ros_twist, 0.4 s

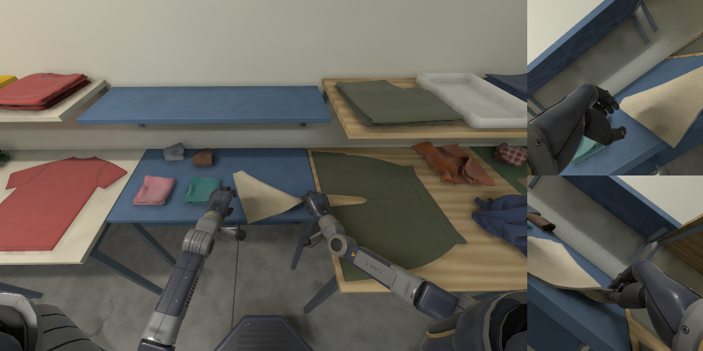R 561 -167 846, 68 19 -70, 68 19 71, 0, tips 16 42 125, 22 56 127, 2 50 125, -12 47 122, -28 49 110. L 525 118 886, 54 -12 -83, -83 10 -55, 35, tips 15 -22 125, 21 -72 125, 4 -72 125, -12 -72 121, -28 -75 109. Base. Head 0 48. Camera 111 -1 1501, 67 0 -75, 0 -100 0

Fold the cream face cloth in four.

right_twist: {linear: {x: 0.000, y: 0.000, z: 0.000}, angular: {x: 0.00, y: 0.00, z: 0.00}}
right_gripper: {position: 0.000}
right_thumb: {thumb_x: 0.000, thumb_y: 0.000, thumb_z: 0.000}
right_index: {index_x: 0.000, index_y: 0.000, index_z: 0.000}
right_middle: {middle_x: 0.000, middle_y: 0.000, middle_z: 0.000}
right_ring: {ring_x: 0.000, ring_y: 0.000, ring_z: 0.000}
right_little: {little_x: 0.000, little_y: 0.000, little_z: 0.000}
left_twist: {linear: {x: -0.086, y: -0.070, z: -0.029}, angular: {x: 0.06, y: -0.10, z: 0.23}}
left_gripper: {position: 0.035}
left_thumb: {thumb_x: 0.000, thumb_y: 0.000, thumb_z: 0.000}
left_index: {index_x: 0.000, index_y: 0.000, index_z: 0.000}
left_middle: {middle_x: 0.000, middle_y: 0.000, middle_z: 0.000}
left_ring: {ring_x: 0.000, ring_y: 0.000, ring_z: 0.000}
left_little: {little_x: 0.000, little_y: 0.000, little_z: 0.000}
cmd_vel: {linear: {x: 0.000, y: 0.000}, angular: {z: 0.000}}
head: {pan: 0.00, tilt: 0.00}
